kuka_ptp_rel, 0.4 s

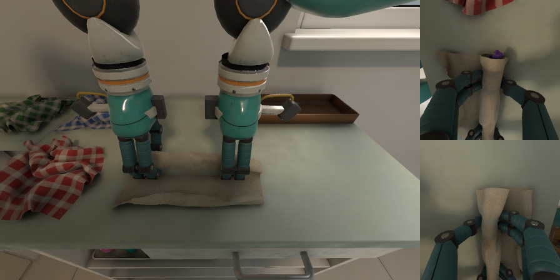R joints 80 35 -84 101 77 -77 -95, 386 -39 818, -1 0 -100, -100 2 1, 22, tips 0 -20 145, 12 20 146, -12 19 146. L joints 102 42 -115 107 -88 50 80, 387 107 818, -2 1 -100, 100 -1 -2, 22, tips 0 20 145, 12 -19 146, -12 -20 146. Torso joints 486. Base. Head 0 42. Camera 192 0 1050, 74 0 -67, 0 -100 0

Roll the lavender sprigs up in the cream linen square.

R: GRIP(7.5)
L: GRIP(7.1)
L: SET_index({index_x 0.0, index_y 1.0, index_z 0.1})
